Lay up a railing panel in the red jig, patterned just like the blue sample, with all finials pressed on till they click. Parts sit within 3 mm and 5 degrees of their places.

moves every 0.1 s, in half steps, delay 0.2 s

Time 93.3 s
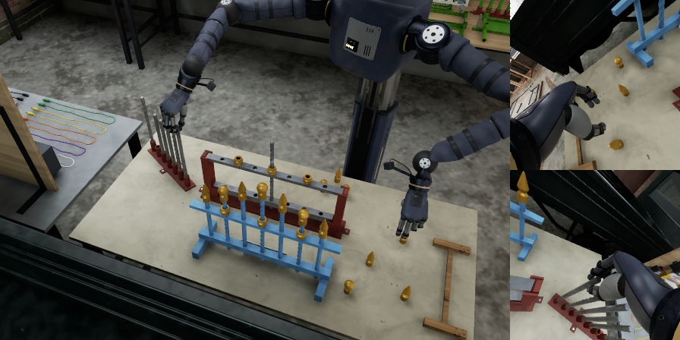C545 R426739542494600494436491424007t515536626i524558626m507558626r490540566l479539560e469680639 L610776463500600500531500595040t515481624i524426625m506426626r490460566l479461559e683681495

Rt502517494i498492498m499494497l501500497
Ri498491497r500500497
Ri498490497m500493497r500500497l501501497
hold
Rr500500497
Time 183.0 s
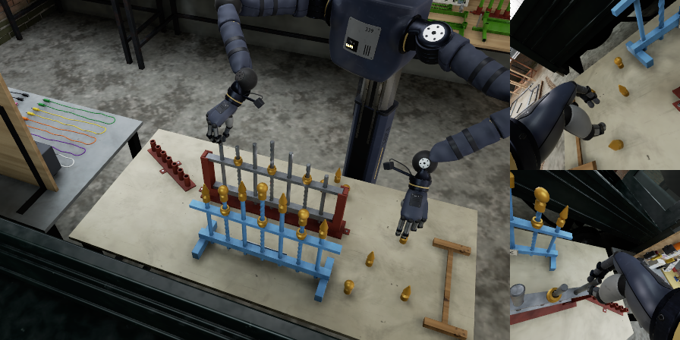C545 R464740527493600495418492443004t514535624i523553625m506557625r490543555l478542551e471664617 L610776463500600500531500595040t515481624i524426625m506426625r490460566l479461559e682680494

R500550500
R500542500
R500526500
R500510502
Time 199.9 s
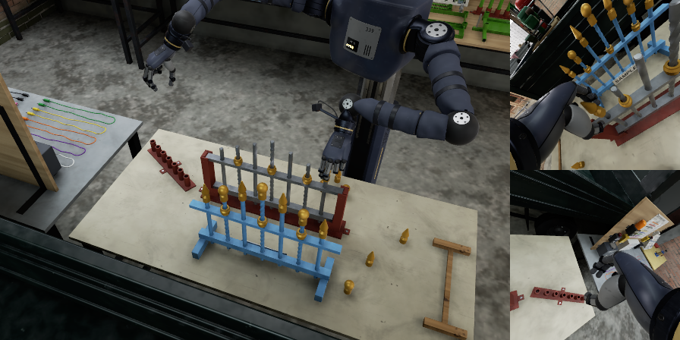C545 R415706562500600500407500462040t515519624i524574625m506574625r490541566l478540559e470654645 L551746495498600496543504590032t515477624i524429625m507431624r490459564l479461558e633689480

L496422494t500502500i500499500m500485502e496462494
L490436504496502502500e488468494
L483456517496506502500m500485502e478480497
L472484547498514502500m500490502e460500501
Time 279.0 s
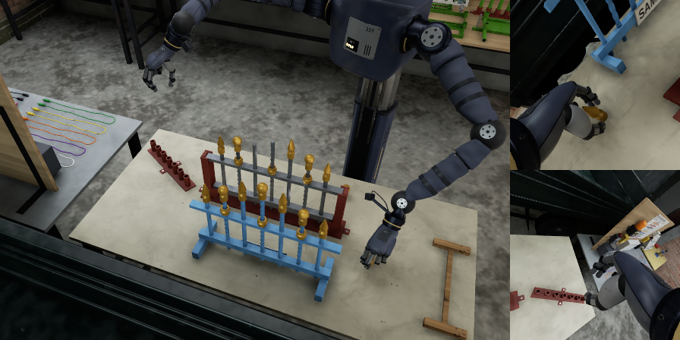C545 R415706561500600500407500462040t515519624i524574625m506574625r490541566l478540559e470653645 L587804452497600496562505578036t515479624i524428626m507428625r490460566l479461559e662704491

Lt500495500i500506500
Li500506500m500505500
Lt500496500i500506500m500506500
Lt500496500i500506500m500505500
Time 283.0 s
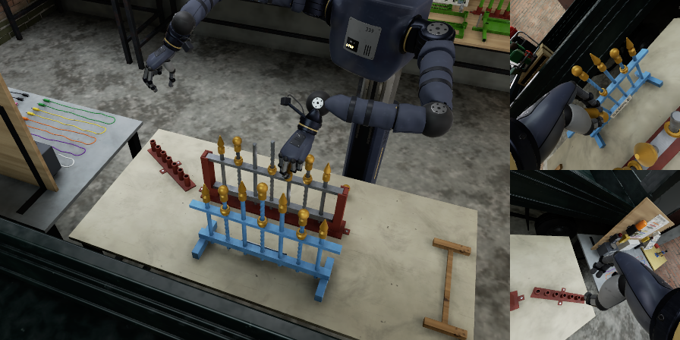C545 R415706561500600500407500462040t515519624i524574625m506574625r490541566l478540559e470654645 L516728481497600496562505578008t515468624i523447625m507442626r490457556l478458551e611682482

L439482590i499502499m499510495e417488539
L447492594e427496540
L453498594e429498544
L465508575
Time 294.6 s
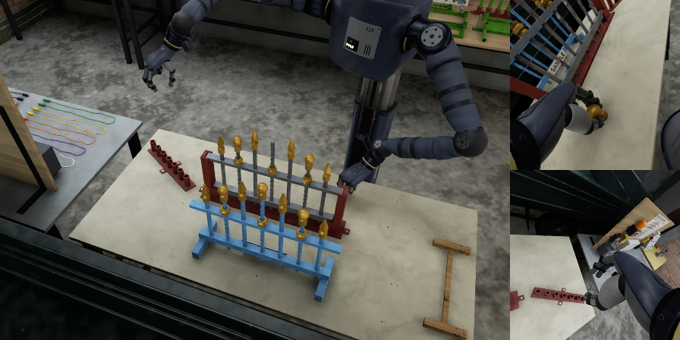C545 R415706561500600500407500462040t515519624i524574625m506574625r490541566l478540559e470653645 L578804527495600497592506539017t515471625i524440626m506440626r490460566l479461560e652712492

Lt501486496
Lr500500497
Lm499505498r500500497l501499497
hold
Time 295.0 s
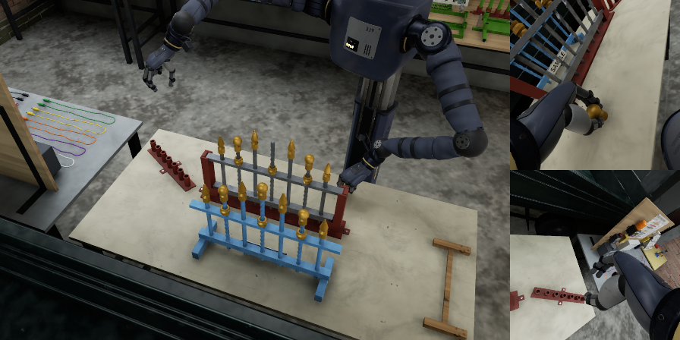C545 R415706561500600500407500462040t515519624i524574625m506574625r490541566l478540559e470653645 L578805528495600497592506539014t514469625i525440626m507439625r490460563l479461557e652712492

Lt502487497r500500497
L500496500r500500497l500500498
L498478500
L494454498r500499497l500500498
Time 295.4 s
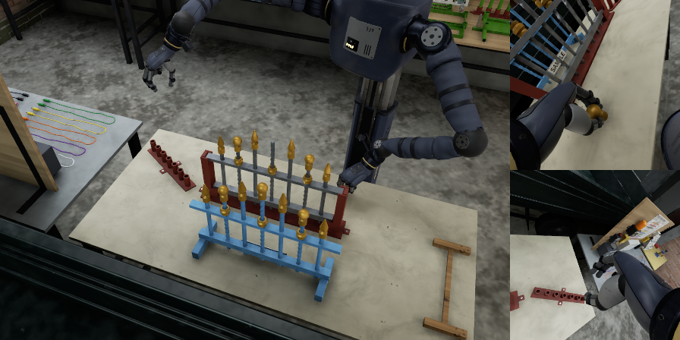C545 R415706561500600500407500462040t515519624i524574625m506574625r490541566l478540559e470653645 L578805528495600497592506539014t514469625i525440626m506440625r490460560l479460555e652712492

L476440497
L454436496e471476479
L432432494t503485496i498509497m500505498r499499499l500499499e451478476
L422430495t503483495i497510497m500506498e443480478
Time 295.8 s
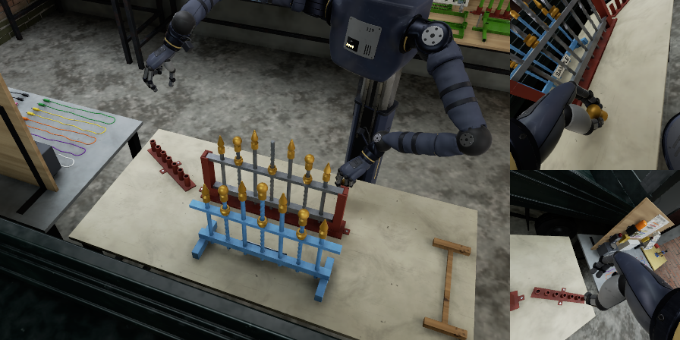C545 R415706561500600500407500462040t515519624i524574625m506574625r490541566l478540559e470653645 L575795527495600497592506539014t514469625i525440626m506440625r490459557l479460552e653709491

L422426497i497510496r500499499l500499499e439478480
L426422501r500499499l500499499e437474480
L430418506i498511496m500506497e435472482
L432416510r500499499e435472486
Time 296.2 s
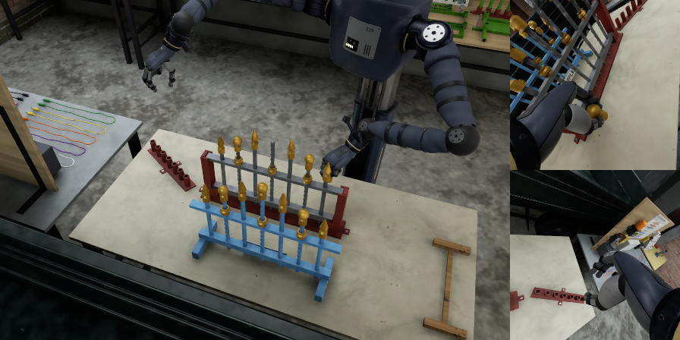C545 R415706561500600500407500462040t515519624i524574625m506574625r490541566l478540559e470653645 L559779526495600497592506539014t515469625i524440626m506440625r490458556l478459551e642704486

L434414512e434468490
L436412514e434466492
L438412514e434462494
L438412512e434456496
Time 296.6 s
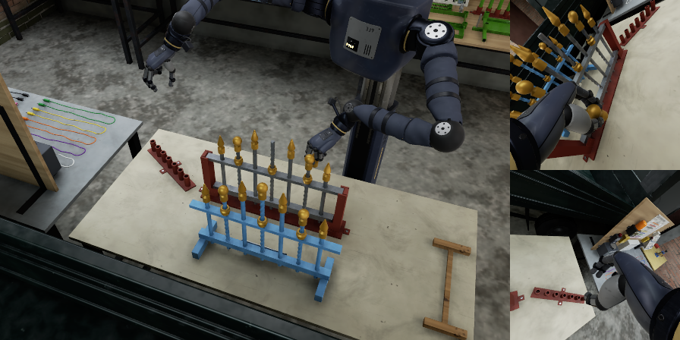C545 R415706561500600500407500462040t515519624i524574625m506574625r490541566l478540559e470653645 L544761529495600497592506539014t515469625i524440626m506440625r490457556l478458551e628698483

L438410506500502500500e440450498
L438412498e448448500
L439414486e458450501
L439416476e466448501
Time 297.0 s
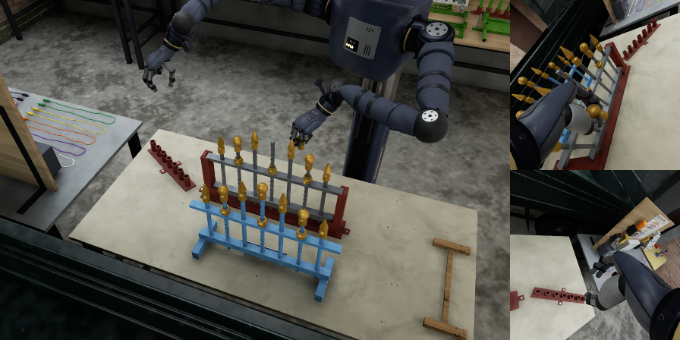C545 R415706561500600500407500462040t515519624i524574625m506574625r490541566l478540559e470654645 L531742531495600498592506538014t515469625i524440626m506440625r490457556l478458551e614689482

L441420460e476448501
L442428448e488454498
L446438436e492464500
L452448432e496472500
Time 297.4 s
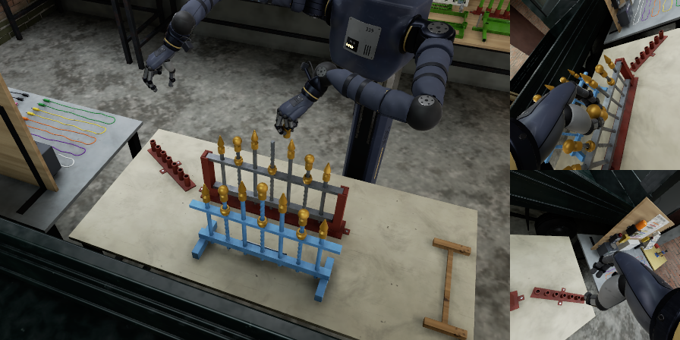C545 R415706561500600500407500462040t515519624i524574625m506574625r490541566l478540559e470654645 L518725524495600498592506538014t515469625i524440626m506440625r490457556l478458551e606678483

L462468441e498484500
L475488459e498490500
L487496480e500500500
L496498494e500504500
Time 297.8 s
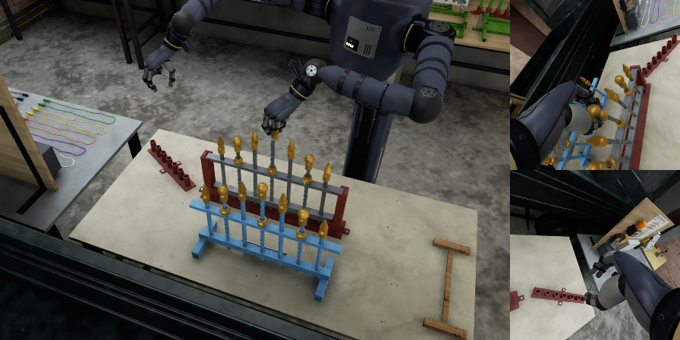C545 R415706561500600500407500462040t515519624i524574625m506574625r490541566l478540559e470653645 L508716512495600498592505538014t515469625i524440626m506440625r490457556l478458551e605672483

hold
hold
hold
hold
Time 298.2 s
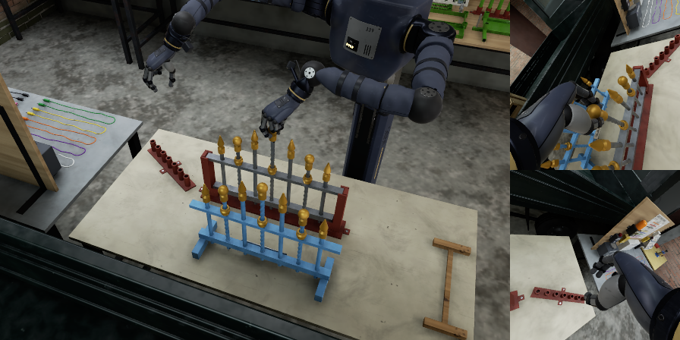C545 R415706561500600500407500462040t515519624i524574625m506574625r490541566l478540559e470654645 L507716510495600498592506538014t515469625i524440626m506440625r490457556l478458551e604672483

L500506498
L502516496
L502520498
L502520500
L500520500
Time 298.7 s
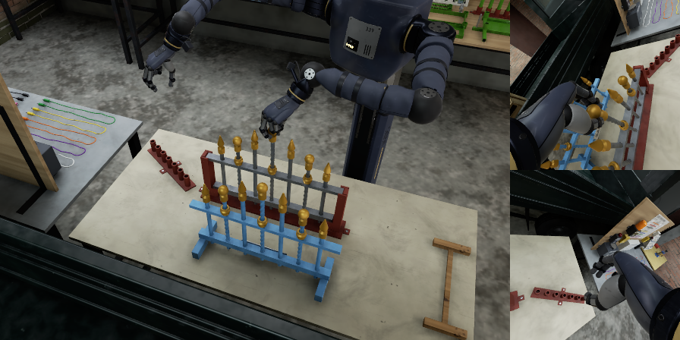C545 R415706561500600500407500462040t515519624i524574625m506574625r490541566l478540559e470653645 L507717510495600498592506538014t515469625i524440626m506440625r490457556l478458551e605673483

L500518500
L500510500
hold
hold
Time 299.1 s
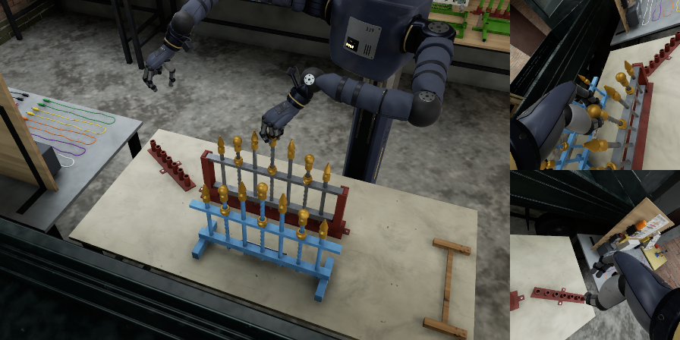C545 R415706561500600500407500462040t515519624i524574625m506574625r490541566l478540559e470653645 L507722510495600498592506538014t515469625i524440626m506440625r490457556l478458551e605675483

hold
L500506500t504475491i497514495m499510496r500500501
L500512500t505469487i496517493m499513494
L502516500t505468487i496518493
L502522500t505469487r499499500
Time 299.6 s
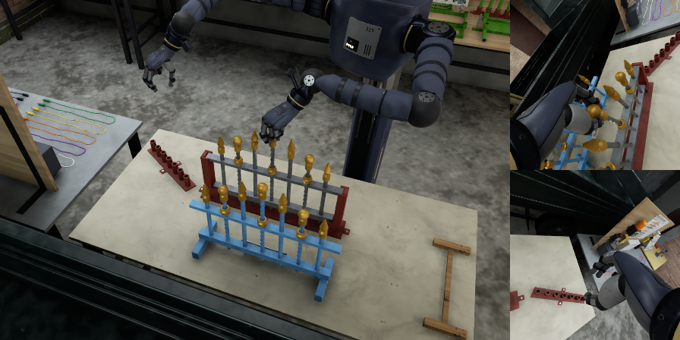C545 R415706561500600500407500462040t515519624i524574625m506574625r490541566l478540559e470653645 L507722510495600498592506538014t515469625i524441626m506440625r490457556l478458551e605675483

L502528500
L500534500
Lt504470487i497518493m500514493
L502532500
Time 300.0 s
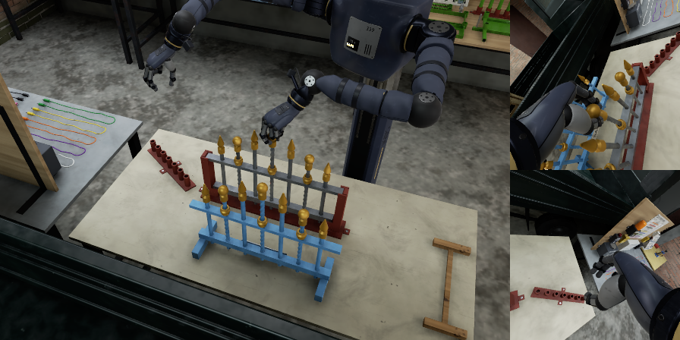C545 R415706561500600500407500462040t515519624i524574625m506574625r490541566l478540559e470653645 L507723510493600497592507538013t515468624i524440626m505440625r490457556l478458551e605676483

hold
L502532498
L502530498t503472489i496517494m500514494r500500499
L502520498t503474490i496515494m500512495e500500500
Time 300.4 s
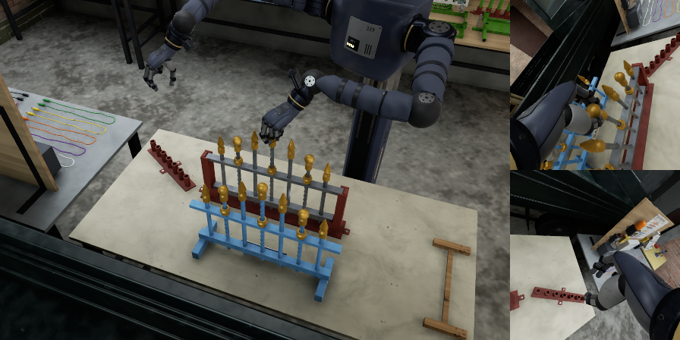C545 R416706561500600500407500462040t515519624i524574625m506574625r490541566l478540559e470653645 L507723510493600497592508538012t515468624i525441626m506439625r489457556l478458551e605677483

L502508500t503476491i497514495e498492500
L502498500t503477492m499511495
L502492502t502478492i497514495
L502490500t502479493i496513496
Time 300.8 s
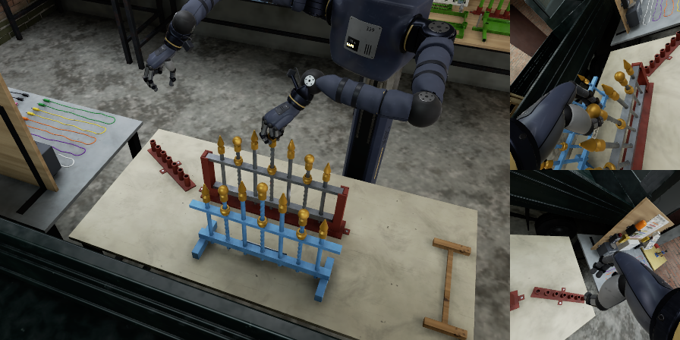C545 R415706561500600500407500462040t515519624i524574625m506574625r490541566l478540559e470653645 L507723510494600497592507538013t515468624i525440626m507439625r490457556l478458551e605675483

Lt503479493m499510496
Li497512496
Lm500509496
Lt503479493
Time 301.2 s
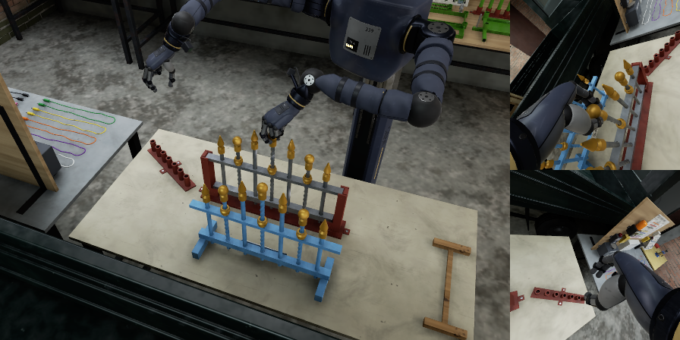C545 R415706561500600500407500462040t515519624i524574625m506574625r490541566l478540559e470653645 L507722510495600498592506538013t514468624i524440626m506440625r490457556l478458551e605675483

L500502502
L500506504t502484495i498509497m500507497
Lt501495499i499503499m500502499
Lt500501500i500499500m500499500
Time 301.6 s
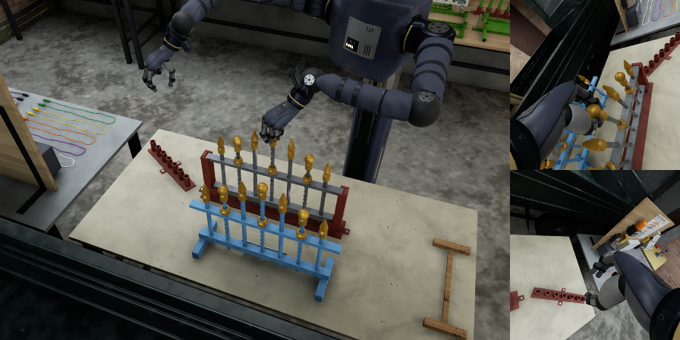C545 R415706561500600500407500462040t515519624i524574625m506574625r490541566l478540559e470653645 L507722510495600498592506538013t514468624i524441626m506440625r490457556l478458551e605675483

Lt500502500i500498500m500498500
Lt500503500i500497500m500496500
Lt500504500i499496500m500496500
Lt501511500i499486499m500487500r500502504l500502504
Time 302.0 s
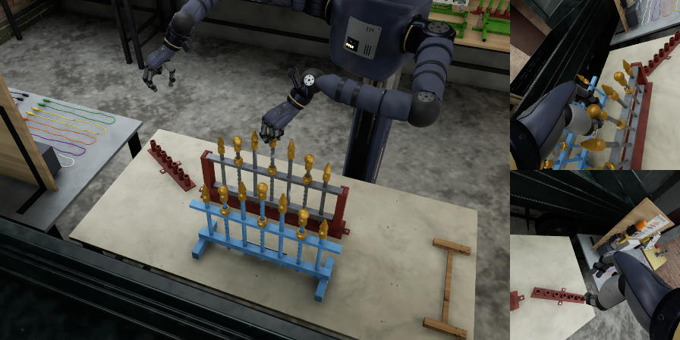C545 R415706561500600500407500462040t515519624i524574625m506574625r490541566l478540559e470653645 L507723511495600498592506538017t514471625i524438627m506438626r490457556l478458551e605675483

Lt501509500i500488499m500489500r500501504l500501503
Lm500492500r500502507l501502506
Li500498500
Lr500500504l500500503
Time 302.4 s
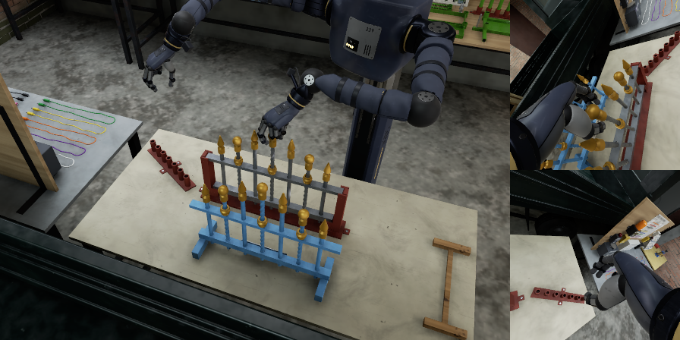C545 R415706561500600500407500462040t515519624i524574625m506574625r490541566l478540559e470653645 L507723511495600498592506538039t515480625i524426626m506426626r490458559l478460554e604675483

Li500501500r500500502l500500502
Lr500500502
Ll501501502
Ll501500501
Lr500501501l501500501
hold
L500496500
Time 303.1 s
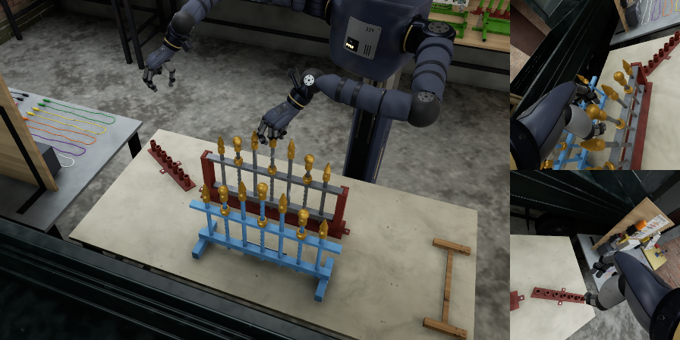C545 R415706561500600500407500462040t515519624i524574625m506574625r490541566l478540559e470653645 L507723511495600498592506538040t515481625i524426626m506425626r490459565l479461559e604675483

L500470500
L500444500
L504434498
L514438496500496500500
L538440485500484498500e526462491
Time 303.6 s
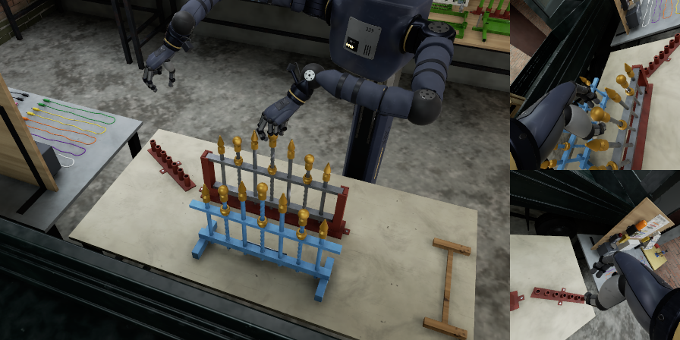C545 R415706561500600500407500462040t515519624i524574625m506574625r490541566l478540559e470653645 L507717511495600498592506538040t515481625i524426626m506425626r490460566l479461559e604672483

L563442472502474498500e542460489
L583448461502472496500e563466484
L593454455502474496500e574474485
L594456453502476496500e582478487
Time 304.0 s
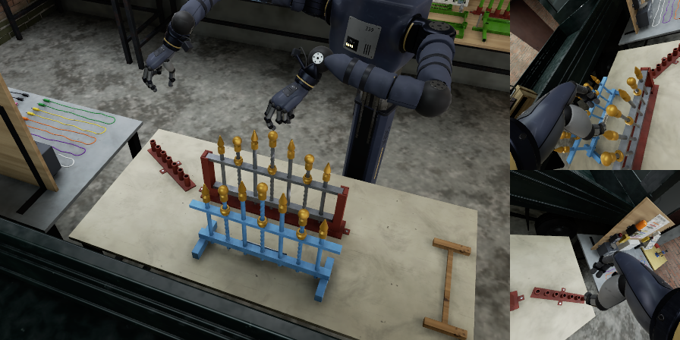C545 R415706561500600500407500462040t515519624i524574625m506574625r490541566l478540559e470653645 L514704507495600497588505548040t515481625i524426626m506425626r490460566l479461559e610665481

L596462451504478496500e588484491
L596464453504476496500e584484497
L593464455504474496500e580484501
L579476463502480496500
